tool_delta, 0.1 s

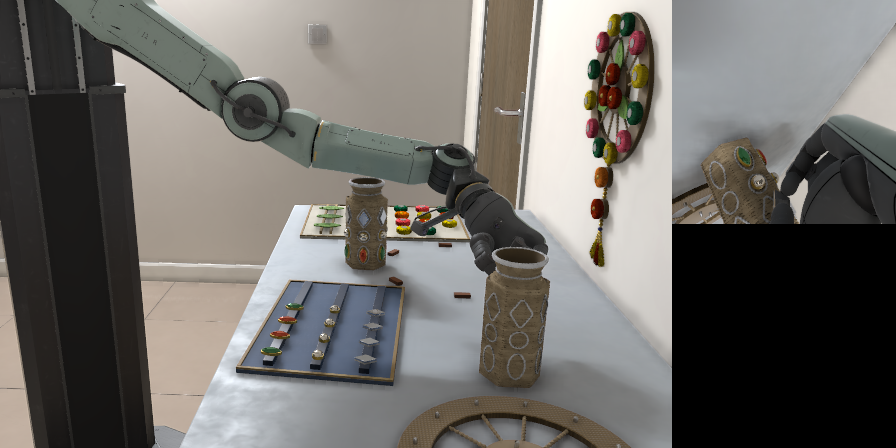R 241 326 804, -19 13 -97, 83 56 -9, 3, tips 22 40 129, 24 70 131, 8 54 76, -14 52 67. Camera 431, 0 29 96, 100 -1 0

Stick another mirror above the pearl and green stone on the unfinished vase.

R500500500500500500497t501507497i501494497m500500500r500500500
